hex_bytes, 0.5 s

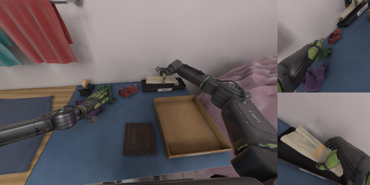R 197 483 615, -1 100 7, -7 -7 100, 63, tips 15 4 124, 21 83 125, 4 82 125, -13 81 122, -28 90 109. L -231 476 321, 6 95 29, -19 30 -94, 30, tips 56 -104 74, 26 -144 97, 4 -154 102, -18 -145 97, -40 -125 83. Base. Head -3 46. Camera 1343, 0 72 69, 100 0 0

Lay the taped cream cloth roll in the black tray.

7D280D82F8008008007ED800800800800800800800800800800800800800800800800800800800800800B28800800800800800800800800800800800800800800800800800800800800
